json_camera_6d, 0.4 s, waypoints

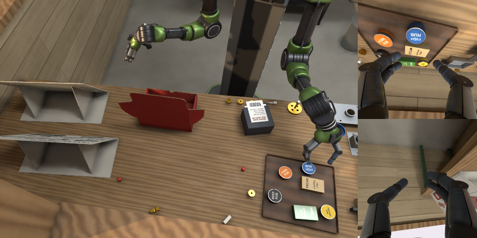R -277 -343 1347, -54 48 68, 10 85 -52, 39, tips 0 -29 146, 12 28 147, -12 28 146. L 548 160 977, -3 90 44, 99 8 -9, 65, tips 0 42 146, 12 -41 147, -12 -41 147. Base. Camera 1057, -4 -51 -86
{"right": {"position": [-0.277, -0.343, 1.347], "rotation": [0.833, 0.213, 0.511, 0.102, 0.848, -0.520], "gripper": 0.039, "thumb": [0.000, -0.029, 0.146], "index": [0.012, 0.028, 0.147], "middle": [-0.012, 0.028, 0.146]}, "left": {"position": [0.548, 0.160, 0.977], "rotation": [0.118, -0.438, 0.891, 0.993, 0.079, -0.092], "gripper": 0.065, "thumb": [0.000, 0.042, 0.146], "index": [0.012, -0.041, 0.147], "middle": [-0.012, -0.041, 0.147]}, "base": [0.000, 0.000, 0.000]}

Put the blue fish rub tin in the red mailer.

{"right": {"position": [-0.277, -0.343, 1.347], "rotation": [0.833, 0.213, 0.511, 0.102, 0.848, -0.520], "gripper": 0.039, "thumb": [0.000, -0.029, 0.145], "index": [0.012, 0.028, 0.147], "middle": [-0.012, 0.028, 0.146]}, "left": {"position": [0.542, 0.202, 1.052], "rotation": [0.066, -0.464, 0.883, 0.998, 0.018, -0.065], "gripper": 0.066, "thumb": [0.000, 0.042, 0.146], "index": [0.012, -0.041, 0.146], "middle": [-0.012, -0.041, 0.147]}, "base": [0.000, 0.000, 0.000]}
